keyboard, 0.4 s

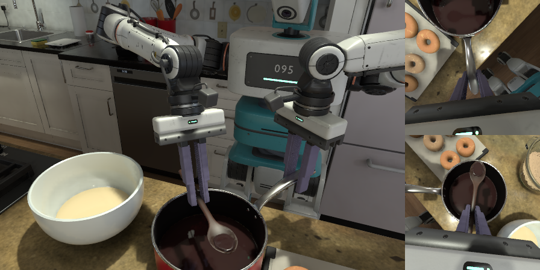R -5 387 440, 12 94 -33, -93 -1 -36, 15. L 199 385 488, 0 100 0, -50 0 87, 26. Camera 496, 0 49 87, 100 -1 0

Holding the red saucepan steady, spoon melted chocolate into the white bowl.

R> a14 r26 w24 e2 x15 L> x26
